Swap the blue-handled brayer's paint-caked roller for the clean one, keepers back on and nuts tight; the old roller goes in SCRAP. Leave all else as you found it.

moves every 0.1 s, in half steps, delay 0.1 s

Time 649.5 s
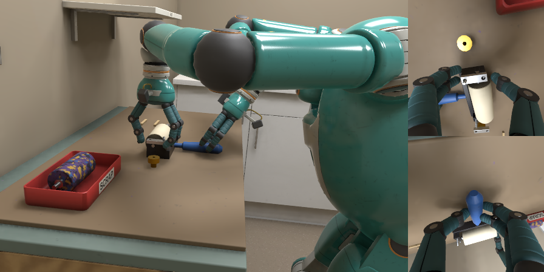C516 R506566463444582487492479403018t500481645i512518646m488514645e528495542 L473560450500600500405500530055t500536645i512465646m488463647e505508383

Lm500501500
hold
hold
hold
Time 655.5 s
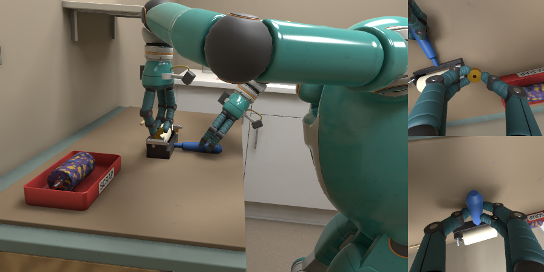C516 R506566463444582487492479403018t500481645i512518646m488514645e528495542 L476549443500600500468500405017t500517645i512483646m488482646e508503377

L511500542500460500500
L509500531500470500500
L506504520500482500500e494496513
L503508511500490500500
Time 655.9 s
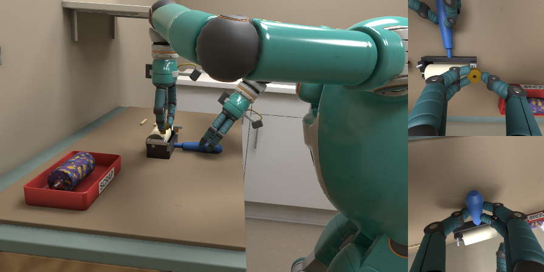C516 R506566463444582487492479403018t500481645i512518646m488514645e528495542 L478550450500600500491500400017t500517645i512483646m488482646e506503382

L501506503
Rt500510497m500493497
hold
L500500500
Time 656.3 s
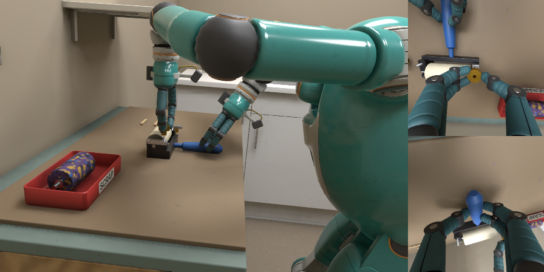C516 R506566463444582487492479403018t500481645i512518646m488514645e528495542 L478550450501600500493500400017t500517645i512483646m488482646e506503382

hold
hold
hold
L501500498
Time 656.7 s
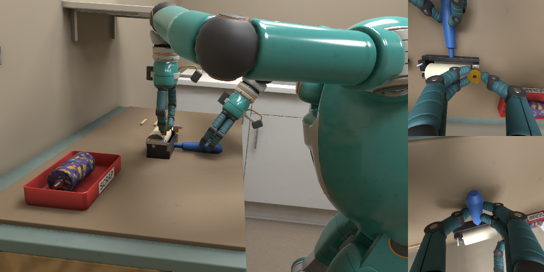C516 R506566463444582487492479403018t500481645i512518646m488514645e528495542 L478550451501600500493500400017t500517645i512483646m488482646e506503382

L499502497
hold
L500504500
L500506500
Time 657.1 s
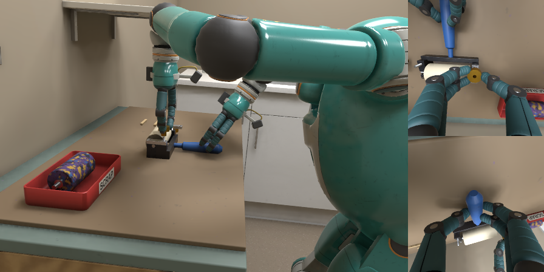C516 R506566463444582487492479403018t500481645i512518646m488514645e528495542 L478551450501600500493500400017t500517645i512483646m488482646e506503382

L500506500
L500504500
L500506500
L500506500
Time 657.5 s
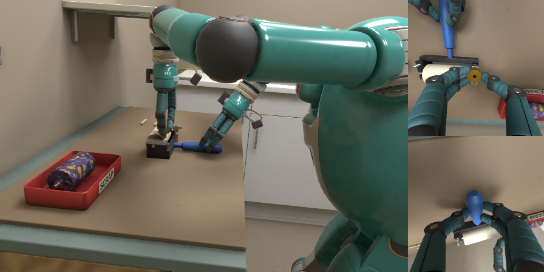C516 R506566463444582487492479403018t500481645i512518646m488514645e528495542 L478552450501600500493500400017t500517645i512483646m488482646e506504382

L500506500
hold
L500504500
L500504500
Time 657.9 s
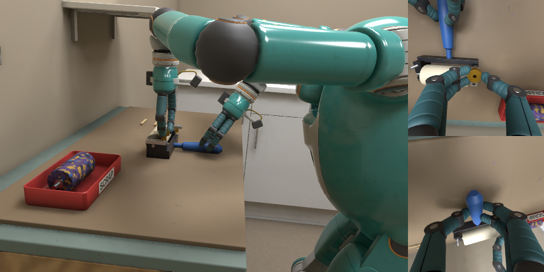C516 R506566463444582487492479403018t500481645i512519646m488514645e528495542 L478553450501600500493500400017t500517645i512483646m488483646e506504381

hold
R500500500 L500500500
Lt500492497i500506498
hold
hold
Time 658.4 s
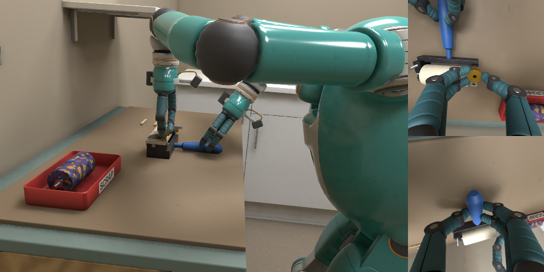C516 R506566463444582487492479403018t500481645i512519646m488514644e528495542 L478553450501600500493500400017t500517645i512483646m488483646e506504381

hold
hold
L500500500500508500500t500493498
L500500500500548500500t500491497i500507498m500507498
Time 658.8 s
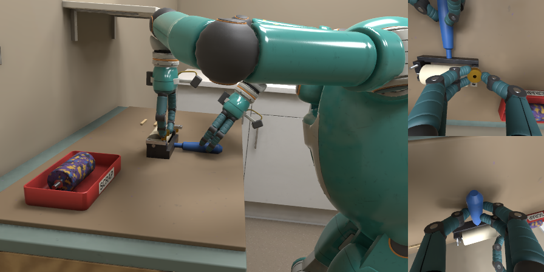C516 R506566463444582487492479403018t500481645i512519646m488514644e528495542 L478553450501600500491500400017t500517645i512483646m488483646e506504381

L498500499500592500500
L499500502500612500500t500490496
L499500502501616498500
L499500502501618498500
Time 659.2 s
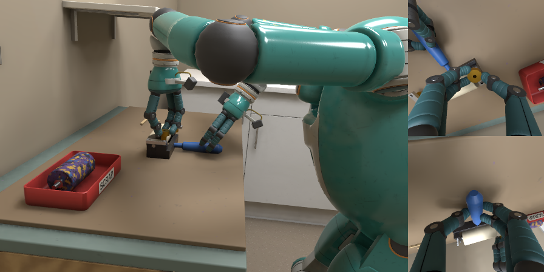C516 R506566463444582487492479403018t500481645i512519646m488514644e528495542 L478553450501600500425500434017t500517645i512483646m488483646e506505382

L499500502502618501500
L501500503502618501500
L502500501501616498500
L502500501501616498500
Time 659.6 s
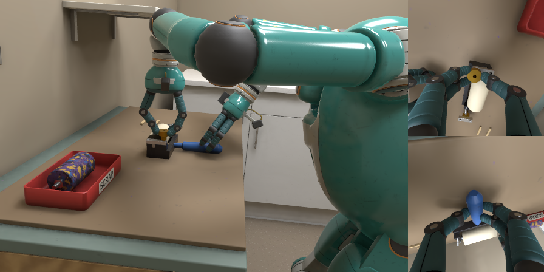C516 R506566463444582487492479403018t500481645i512518646m488514644e528495542 L478553451500600500401500515017t500517645i512483646m488483646e506505382

L502500501500618500500
L502500501500618500500
L502500501500618500500
L500500500503618499500
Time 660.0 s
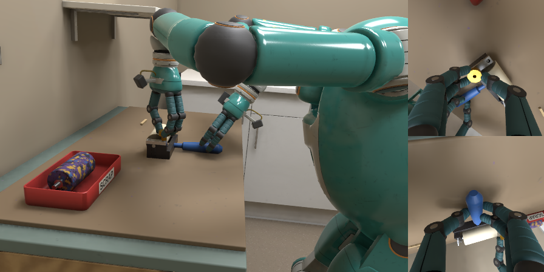C516 R506566463444582487492479403018t500481645i512518646m488514644e528495542 L478553451500600500448500585017t500517645i512483646m488483646e506506382

L500500500503616499500
L500500500500616500500
L500500500500618500500t500490496i500508497m500508497
L501500498501618498500t500488495i500509497m500509497
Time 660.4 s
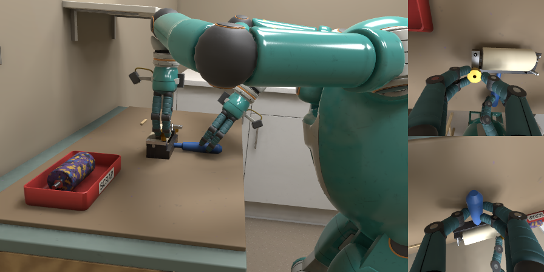C516 R506566463444582487492479403018t500481645i512519646m488514645e528495542 L478553451500600500532500595017t500517645i512483646m488483646e506506382

L501500498501616498500t500487494i500510496m500510496
L501500498500616500500t500486494i500511496m500511496
L501500498502618501500
L499500497501618498500i500510497m500510497
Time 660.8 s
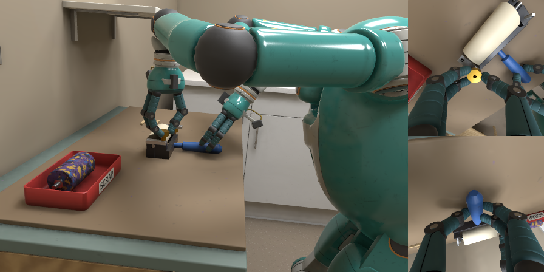C516 R506566463444582487492479403018t500481645i512519646m488514644e528495542 L479554451500600500593500537016t500517645i512484646m488483646e506506382

L498500499501618498500
L498500499501618498500e501494498
L498500499501618498500t500489496i500508498m500507498
L498500499501616498500t500496499i500503499m500503499
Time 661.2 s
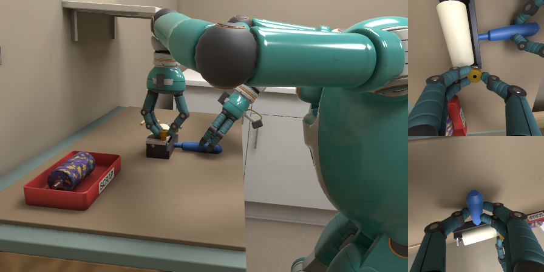C516 R506566463444582487492479403018t500481645i512519647m488514644e528495542 L478554450500600500588500452016t500517645i512484646m488483646e506506382

L498500499500608500500t500501500i500499500m500499500
L500502500500570500500t500502500i500498500m500498500
L500502500t500503500i500497500m500497500
Lt500504500i500496500m500496500
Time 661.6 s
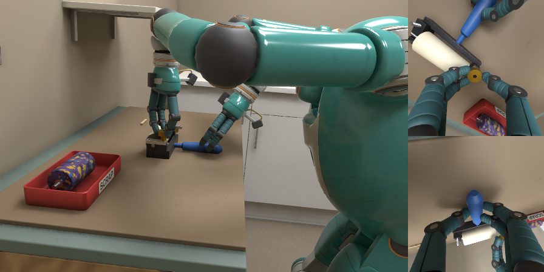C516 R506566463444582487492479403018t500481645i512519647m488514644e528495542 L478554450500600500553500415021t500520645i512481646m488481646e506506382

L500500500500500500500m500496500
hold
L500500500500492500500t500502500
L500500500500450500500i500499500
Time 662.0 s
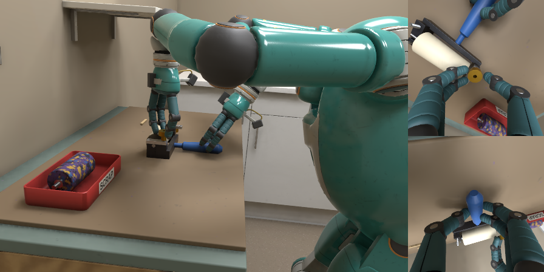C516 R506566463444582487492479403018t500481645i512519647m488514644e528495542 L478554450500600500554500416028t500523645i512478646m488478646e506506382

L502500501500406500500
L502500501500386500500i500499500
L501500503499380502500
L501500503499380502500
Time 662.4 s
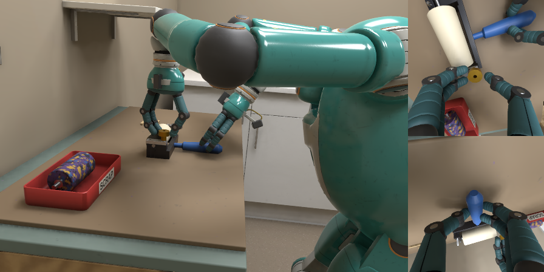C516 R506566463444582487492479403018t500481645i512519647m488514644e528495542 L478554451500600500598500478029t500524645i512477646m488478646e506506382

L501500503499380502500
L499500502500380500500
L499500502500380500500e500494500
L500500500500380500500
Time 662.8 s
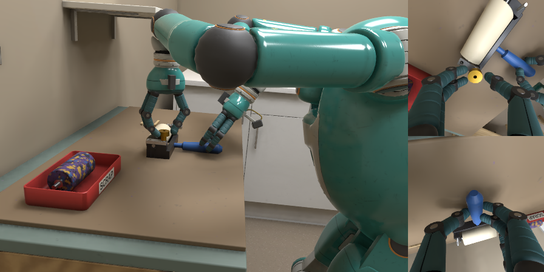C516 R506566463444582487492479403018t500481645i512519647m488514644e528495542 L478554451500600500578500562030t500524645i512477647m488478646e506506382

L500500500497380501500
L497500501498380499500
L497500501499380502500
L498500499499380502500
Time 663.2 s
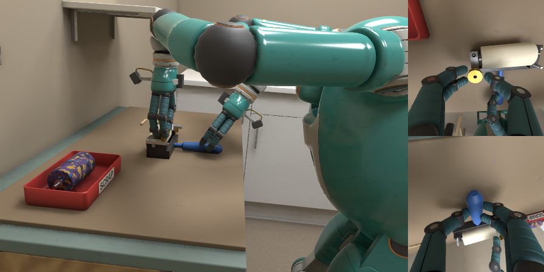C516 R506566463444582487492479403018t500481645i512519647m488514644e528495542 L478554451500600500501500600030t500524645i512477647m488478646e506506382

L500500500500380500500
L500500500500380500500
L498500499497380501500
L498500499497380501500
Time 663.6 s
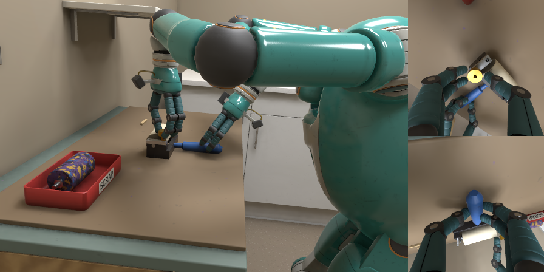C516 R506566463444582487492479403018t500481645i512519647m488514644e528495542 L478554451500600500423500563030t500524645i512477647m488478646e506506382

L498500499499380502500e501494498
L499500497500380500500
L501500498500380500500t500496500i500504500m500504500
L501502498500380500500t500495500i500505500
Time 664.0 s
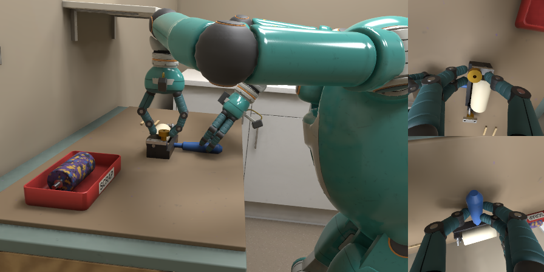C516 R506566463444582487492479403018t500481645i512519647m488514644e528495542 L478554451500600500402501479028t500523645i512478646m488478646e506505382

L500500500499380502500t500495500m500504500
L500500500497380501500t500495500i500505500m500504500
L503500499498398499500t500497499i500502499m500502499
L500500500500480500500t500492497i500506498m500505498
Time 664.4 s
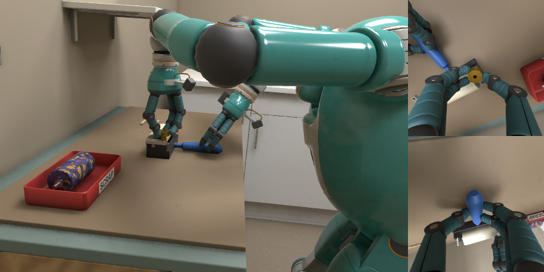C516 R506566463444582487492479403018t500481645i512519646m488514644e528495542 L478554450500600500450500413020t500519646i512482647m488482646e506506382

L499500502502568501500t500490496i500508497m500507498
L499500502501610498500m500506498
L499498502501620498500t500490496
L501498503500620500500i500508498
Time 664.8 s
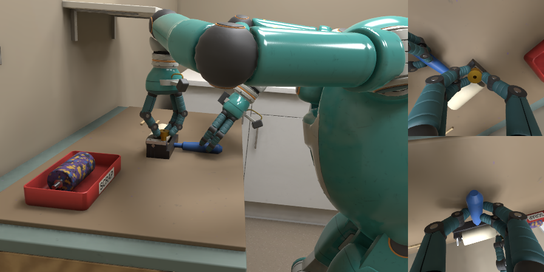C516 R506566463444582487492479403018t500481645i512519647m488514644e528495542 L478554451501600500407501462017t500517645i512483646m488484646e506506382

L501500503502620501500
L501498503501620498500
L502498501501620498500
L502500501502622501500m500506498
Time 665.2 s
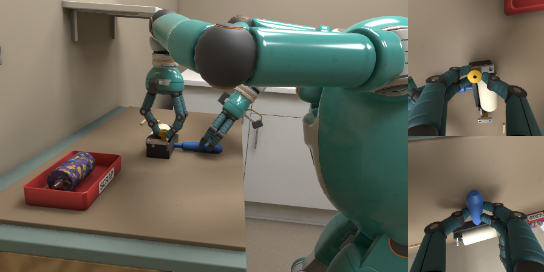C516 R506566463444582487492479403018t500481645i512519646m488514644e528495542 L478554451501600500412501548017t500517645i512483646m488484646e506506383

L502500501502620501500
L502498501501620498500t500490496i500508497
L502498501501620498500
L502500501500620500500e499492497
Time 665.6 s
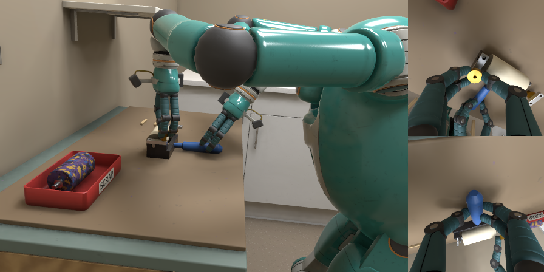C516 R506566463444582487492479403018t500481645i512519646m488514644e528495542 L478554451501600500482500598017t500517645i512483646m488484646e506506383

L500500500502620501500
L501498498501620498500
L501498498501620498500
L501500498501620498500
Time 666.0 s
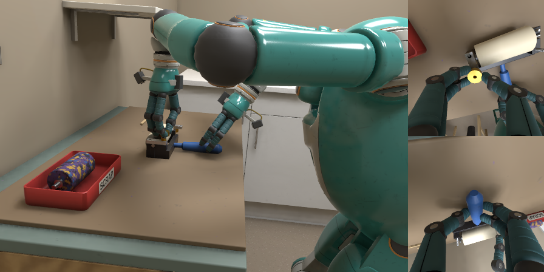C516 R506566463444582487492479403018t500481645i512519647m488514644e527496542 L478554451500600500565500576017t500517645i512483646m488484646e506506382

L501498498502622501500
L501498498502622501500
L501500498501620498500
L500500500501620498500
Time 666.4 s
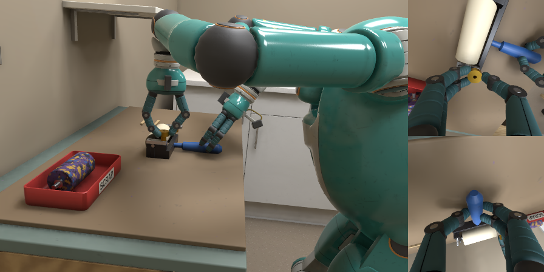C516 R506566463444582487492479403018t500481645i512519647m488514644e527495542 L478554451500600500600500496017t500517645i512483646m488484646e506506382

L500498500501620498500t500493498i500506498m500504499
L498498499500620500500t500498499i500502499m500502499
L498500499500612500500t500501500i500499500m500499500
L500500500500570500500t500502500i500498500m500498500
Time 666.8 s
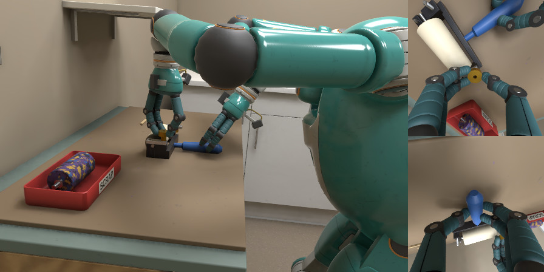C516 R506566463444582487492479403018t500481645i512519647m488514644e527495542 L478554450500600500561500421019t500519645i512482646m488483646e506506382

L500500500500526500500t500503500i500497500m500496500
Lt500503500i500497500m500496500
hold
L500500500500492500500t500502500i500498500
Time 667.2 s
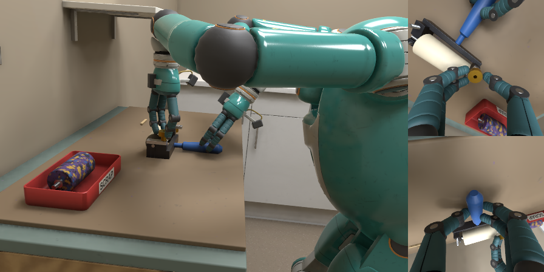C516 R506566463444582487492479403018t500481645i512519647m488514644e527495542 L478554450500600500552500415026t500522645i512479646m488479646e506506382

L500500500500450500500i500498500m500498500
L502500501500406500500t500502500
L502500501500384500500
L502498501500380500500m500499501e500494500
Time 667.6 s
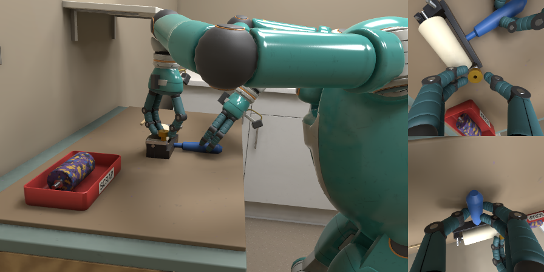C516 R506566463444582487492479403018t500481645i512519647m488514644e527495542 L478554451500600500590500457029t500524645i512477646m488478646e506507382

L501498503498380499500
L499500502497380501500
L500502500499380502500
L500500500499380502500
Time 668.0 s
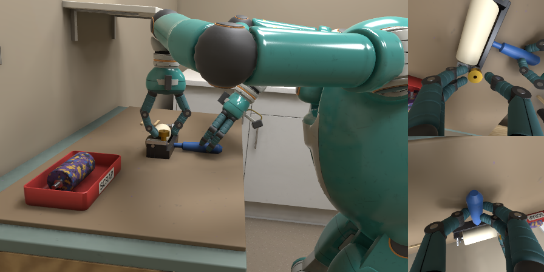C516 R506566463444582487492479403018t500481645i512519647m488514644e527495542 L478554451500600500590500543030t500524645i512477646m488477647e506506382

L499500502500380500500
L499500502500380500500
L499500502499380502500
L497498501497380501500
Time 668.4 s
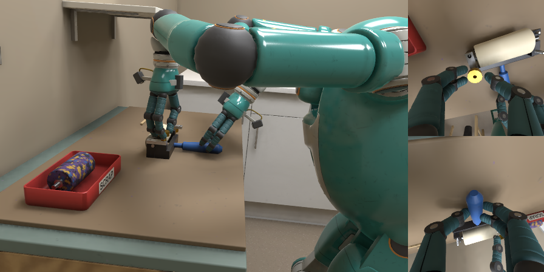C516 R506566463444582487492479403018t500481645i512519647m488514644e527495542 L478554451500600500523500597030t500524645i512477646m488477647e506506382

L498498499500380500500
L498500499500380500500e501492498
L498500499499380502500
L498498499497380501500
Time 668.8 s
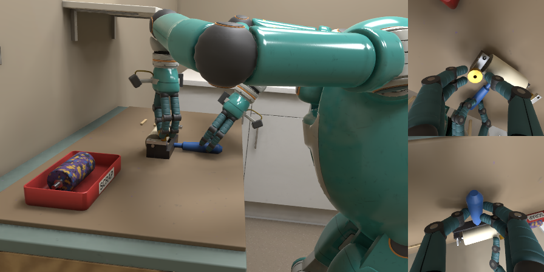C516 R506566463444582487492479403018t500481645i512519647m488514644e528495542 L478554451500600500439500579030t500524645i512477646m488477647e506505382

L501500498498380499500
L500500500500380500500
L499500497499380502500
L499500497499380502500t500496500i500504500m500505500
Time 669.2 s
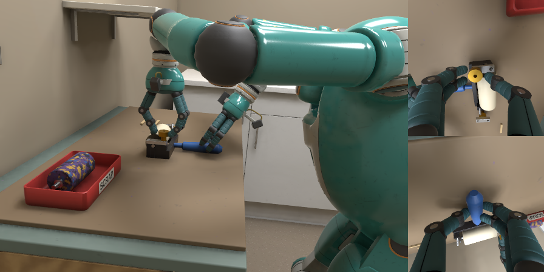C516 R506566463444582487492479403018t500481645i512519647m488514644e528495542 L478554451500600500400500502030t500524645i512477646m488477647e506505382

L501500498500380500500t500495500m500506500
L501500498500380500500i500504500m500506500
L501500498498380499500t500495500i500505500m500505500
L500500500498396499500t500498499i500501499m500502499
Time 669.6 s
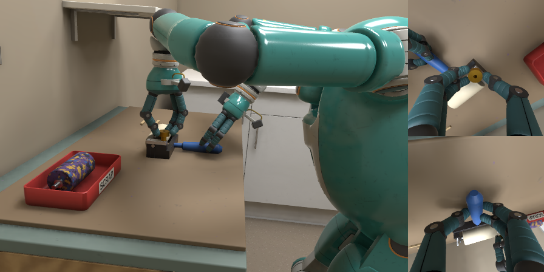C516 R506566463444582487492479403018t500481645i512519647m488514644e528495542 L478554450500600500436500423021t500520646i512482646m488482647e506505382

L500500500500480500500t500493497i500505498m500506497
L499500502500568500500t500487495i500509497m500510496
L499500502500612500500t500486494i500511496m500511496
L499498502502620501500
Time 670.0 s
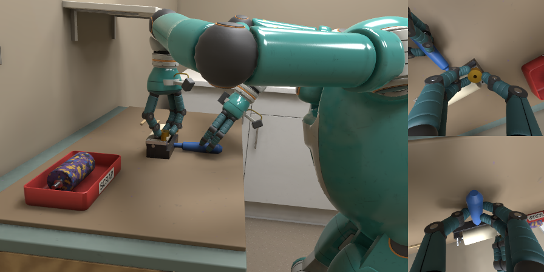C516 R506566463444582487492479403018t500481645i512519647m488514644e528495542 L478554451500600500418500443017t500518645i512483646m488484646e506506382

L499498502503620499500t500487495
L501498503501620498500i500510497
L501498503500620500500
L501498503500620500500
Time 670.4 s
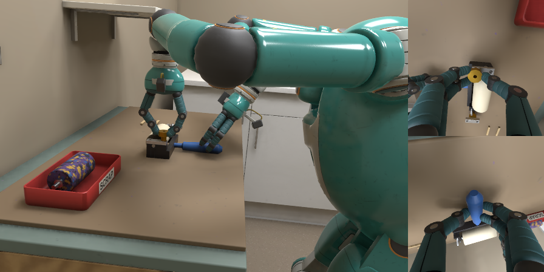C516 R506566463444582487492479403018t500481645i512519647m488514644e528495542 L478554451500600500404500528017t500517644i512483646m488484646e506506382

L502498501502620501500
L502498501503620499500e501492498
L502500501501620498500
L502500501500622500500
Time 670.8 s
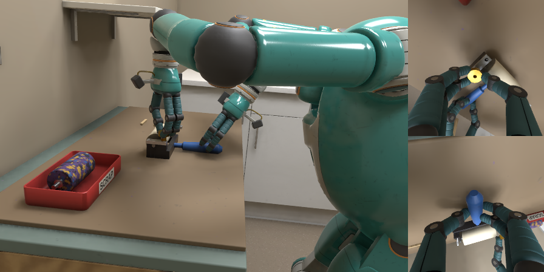C516 R506566463444582487492479403018t500481645i512519647m488514644e528495542 L478554451500600500461500592017t500517645i512483646m488484646e506505382

L502500501500622500500
L503498499501620498500
L501498498501620498500
L501500498503620499500
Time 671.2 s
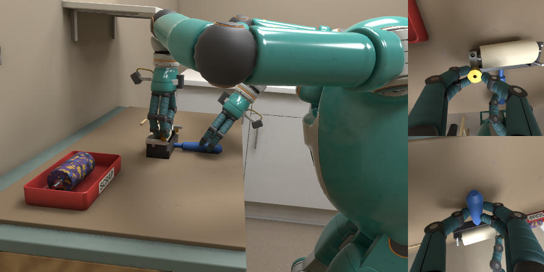C516 R506566463444582487492479403018t500481645i512519647m488514644e528495542 L478554451500600500548500588017t500517645i512483646m488484646e506506382

L501500498503620499500
L501498498500620500500
L501498498500620500500
L500500500501620498500
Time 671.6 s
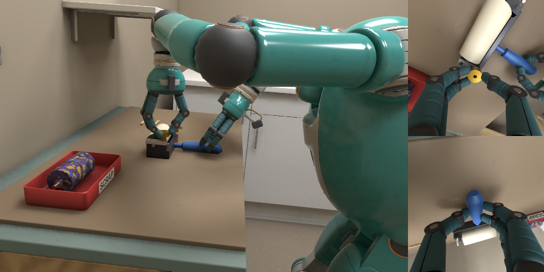C516 R506566463444582487492479403018t500481645i512519647m488514644e528495542 L478554451500600500598500518017t500517645i512483646m488484646e506506382

L500500500501620498500
L500498500501620498500t500490496i500508497m500508497
L500498500501622498500t500497499i500503499m500503499
L500500500501612498500t500501500i500499500m500499500
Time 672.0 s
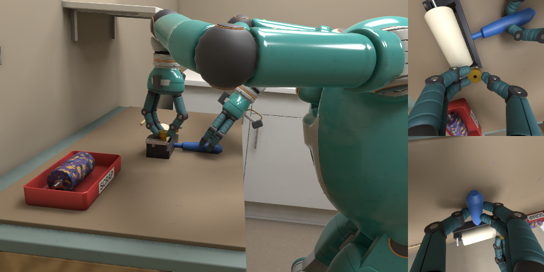C516 R506566463444582487492479403018t500481645i512519647m488514644e528495542 L478554450501600500576499435018t500518645i512483646m488484646e506506382

L500500500500572500500t500502500i500498500m500498500
Lt500503500i500497500m500496500
L500500500500504500500i500497500
Li500498500
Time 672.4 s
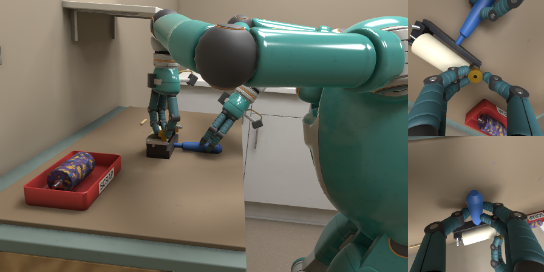C516 R506566463444582487492479403018t500481645i512519647m488514644e528495542 L478554451500600500552500414024t500521645i512480646m488481646e506506382

Rt500509497i500489496m500494498 L500500500500492500500t500501500i500498500m500497500
L500500500500450500500t500502500
L500500500500406500500m500498500
L502500501499386502500
